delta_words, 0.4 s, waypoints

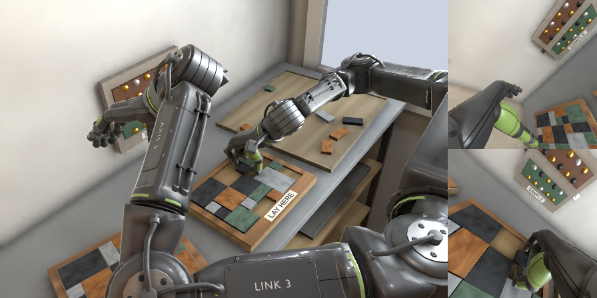R 14 675 755, -2 100 1, -77 -2 64, 20, tips 17 22 107, 17 70 108, 7 45 63, -10 43 56, -22 41 51. L -187 426 530, -29 94 -15, 79 15 -59, 96, tips 15 12 123, 21 -106 124, 4 -106 125, -13 -107 122, -28 -104 102. Base. Camera 701, -3 63 78, 100 5 0

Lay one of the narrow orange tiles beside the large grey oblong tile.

R right 32 up 21 away 13 ccw 3 open 2t500499499i499503499m500499510r500497510l500498506 L right 0 B500500500
